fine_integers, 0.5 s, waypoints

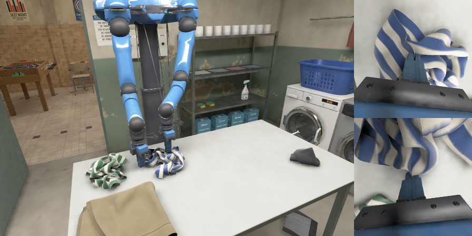R 504 -259 852, 0 0 -100, 96 28 0, 3. L 489 -103 891, 0 0 -100, 100 4 0, 2. Base. Camera 1393 -415 1476, -85 35 -39, 39 92 -3
50447,-25895,85201,-18865,-25121,-8,288,48863,-10343,89057,-21766,-22643,-20,245,0,0,0

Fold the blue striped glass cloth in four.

50464,-25821,86465,-19045,-25129,-238,296,48877,-10051,90078,-21864,-22746,-155,83,7,14,3
